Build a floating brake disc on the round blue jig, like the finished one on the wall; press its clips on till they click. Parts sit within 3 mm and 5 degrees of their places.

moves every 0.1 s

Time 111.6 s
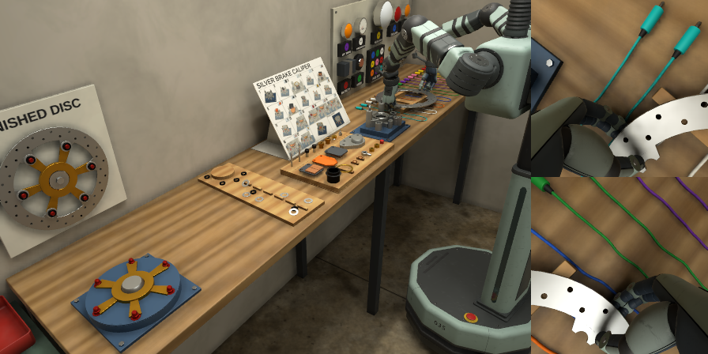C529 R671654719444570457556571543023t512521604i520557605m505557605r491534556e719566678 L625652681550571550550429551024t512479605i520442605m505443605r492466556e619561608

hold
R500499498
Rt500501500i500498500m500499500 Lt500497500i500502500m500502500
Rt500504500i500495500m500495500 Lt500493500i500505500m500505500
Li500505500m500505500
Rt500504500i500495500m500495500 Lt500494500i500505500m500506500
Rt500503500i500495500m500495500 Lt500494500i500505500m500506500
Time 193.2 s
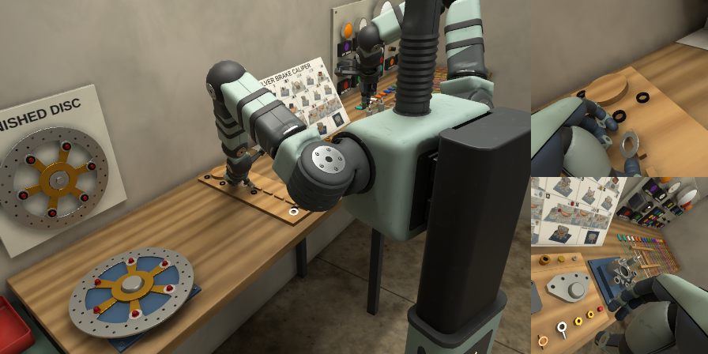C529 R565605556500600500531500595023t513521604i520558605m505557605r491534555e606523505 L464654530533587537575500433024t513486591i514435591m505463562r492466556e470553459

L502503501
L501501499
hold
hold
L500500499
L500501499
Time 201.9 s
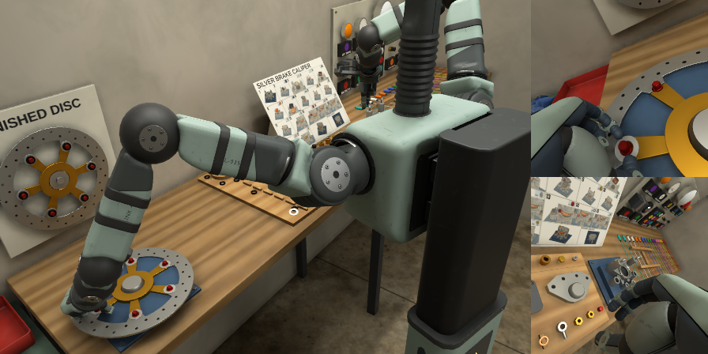C529 R565605556500600500531500595023t513521604i520558605m505557605r491534555e606523505 L392652401507594533598500479014t513483591i515449592m505462554r492465548e447551390

hold
L501499500
hold
hold
L500499499
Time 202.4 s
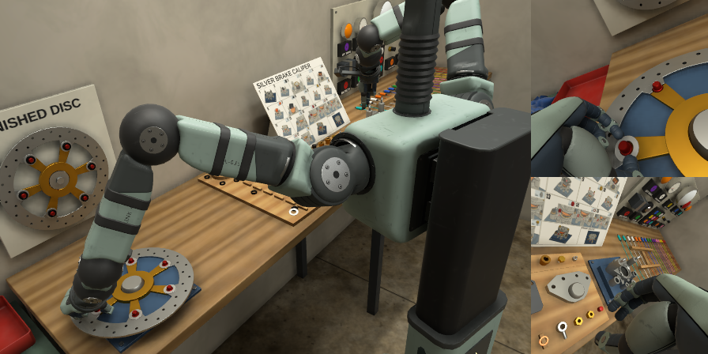C529 R565605556500600500531500595023t513521604i520558605m505557605r491534555e606523505 L392651401507594534598500479014t513483591i515449592m505462554r492465548e447551389

L500500499
hold
L501500500
hold
L501500499500499500500
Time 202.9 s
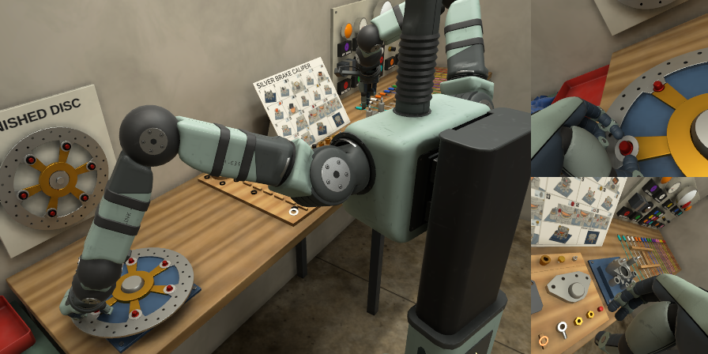C529 R565605556500600500531500595023t513521604i520558605m505557605r491534555e606523505 L391652401507594534598500479014t513483591i515449592m505462554r492465548e447552389

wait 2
Li501504498
Lt500499500i500502500
L501499500t500501500i500499500
hold
Lt500502500i500499500
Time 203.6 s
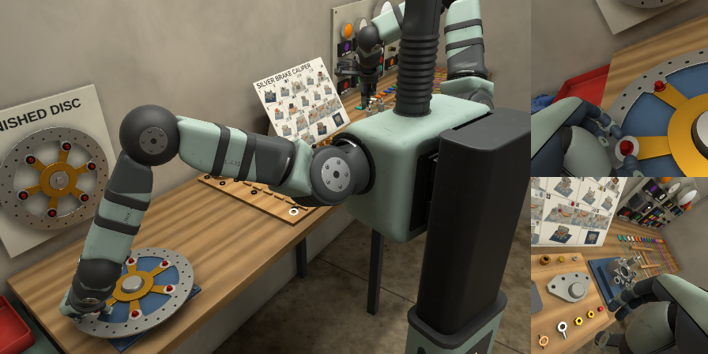C529 R565605556500600500531500595023t513521604i520558605m505557605r491534555e606523505 L391652401507594534598500480015t514483591i515448592m505462554r492465548e447551389

Li500498500
Lt499504500i499496500
Lt498506500i499489499m500501502r500501502
Li498485499m500501504r500501504
Lt500502500m500500505r500501505
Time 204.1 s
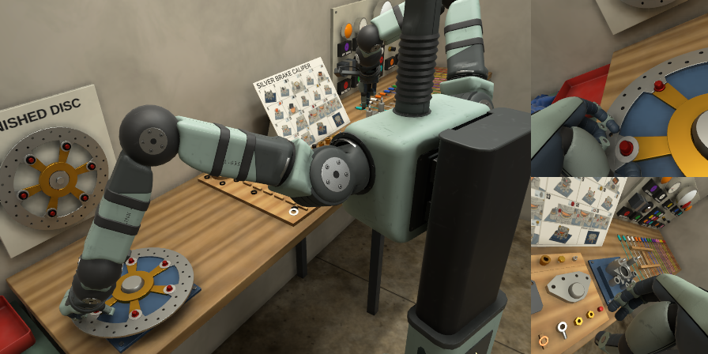C529 R565605556500600500531500595023t513521604i520558605m505557605r491534555e606523505 L391652401507594534598500480027t512490591i514436591m505463557r492466551e447551389

L502497500t501499500i499495500m500500505r500500505
L502489501t501498500m500500504
L503482505t501497500i500502501e503487515
L508481522499500500500i500502500m500500502r500500501e503483530
L513486538498499500500t500498500
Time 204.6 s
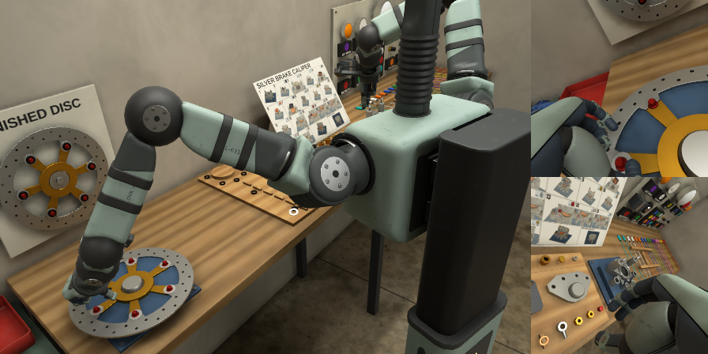C529 R565605556500600500531500595023t513521604i520558605m505557605r491534555e606523505 L393645407507594533598500480025t513487591i513435591m505463562r492466555e448546396

L514492539i500501500
L513497532499499500500
L512499527499499500500
L512499526499499500500
L513499526499499500500
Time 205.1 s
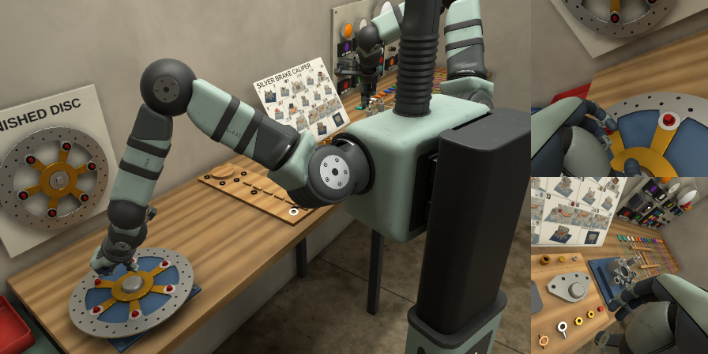C529 R565605556500600500531500595023t513521604i520558605m505557605r491534555e606523505 L400644425506595531598500482024t513486591i513436592m505463562r492466555e452540409

L514499526499499500500
L514499526499499500500
L515499527499499500500
L522499533499499500500
L528499541498498500500e517491532
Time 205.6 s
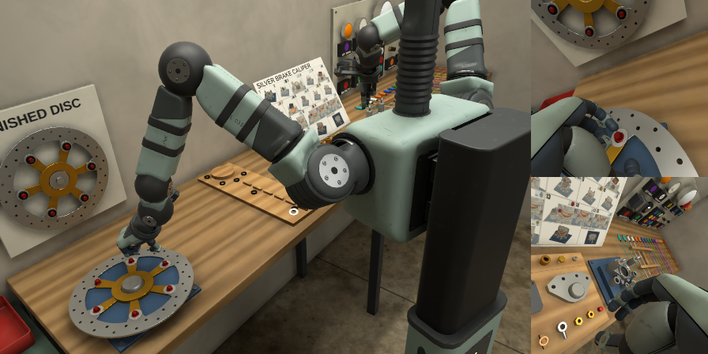C529 R565605556500600500531500595023t513521604i520558605m505557605r491534555e606523505 L410644441505596529599499485024t513486591i513436592m505463562r492466555e457536422

L532499543498498500500
L535499542498498500500
L537499539498498499500
L538499536498498500500
L540499532498498500500
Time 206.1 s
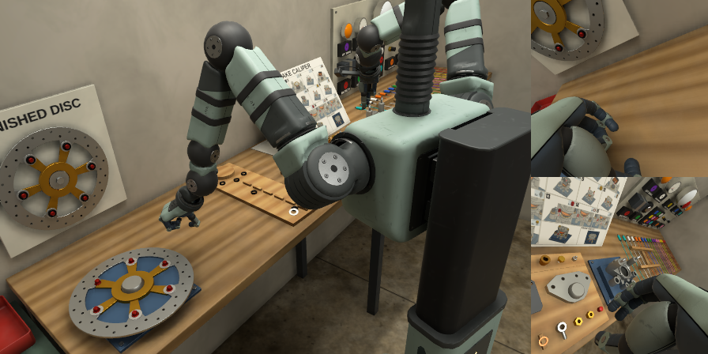C529 R565605556500600500531500595023t513521604i520558605m505557605r491534555e606523505 L430644463505597525599498489024t513486591i513436592m505463562r492466555e474532444

L541499531498498500500
L543499529499498500500e546501530
L546500526499498499500e537499517
L547499523498498499500e529497508
L546499521498498500500e522498505
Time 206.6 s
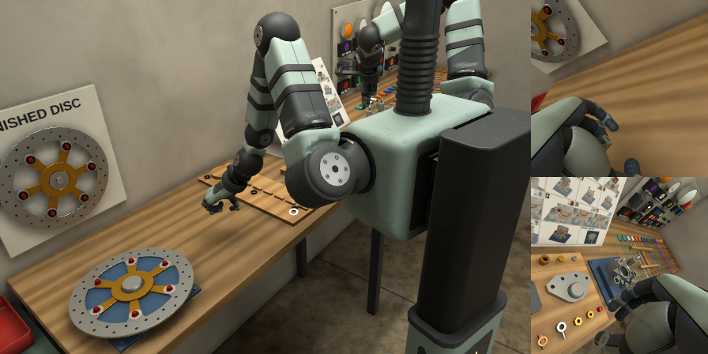C529 R565605556500600500531500595023t513521604i520558605m505557605r491534555e606523505 L456644478504598522600497492024t513486591i513436592m505463562r492466555e497532456

L539500515499498500500e512499503
L531500510e503501501
L527500508499499500500e499501501
L527500508e498503502
L528500507e497504503
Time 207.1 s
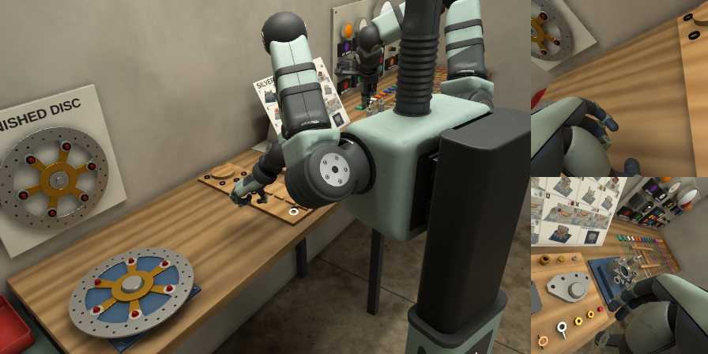C529 R565605556500600500531500595023t513521604i520558605m505557605r491534555e606523505 L473644483504598520600498495024t513486591i513436592m505463562r492466555e501532457

L529499505499499500500e497505505
L529499505e497507507
L530500506e497509509
L537503506499499499500e501514513
L543505505499498499500e506519517
